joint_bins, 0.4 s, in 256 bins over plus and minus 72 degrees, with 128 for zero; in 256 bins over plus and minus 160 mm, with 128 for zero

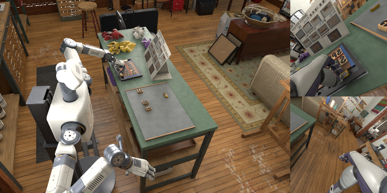R joints 84 95 -54 129 -92 83 -144, 402 -382 269, 0 0 -100, 100 0 0, 96, tips 15 -12 123, 21 106 124, 4 106 125, -13 107 122, -28 104 102. L joints 60 119 -91 100 106 -24 -8, 298 676 47, 0 0 -100, -95 -32 0, 3, tips 15 -37 125, 23 -57 125, 6 -54 126, -10 -40 66, -21 -39 60. Torso joints 661. Base. Camera 363 -862 1249, 7 71 -70, 100 -7 3

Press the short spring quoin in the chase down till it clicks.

128 128 128 128 128 128 128 255 128 128 128 128 128 128 128 128 128 128 128 128 128 128 128 128 126 125 127 128 131 128 0 128 124 127 128 131 128 128 130 127 128 128 128 128 128 128 128 128 128 128
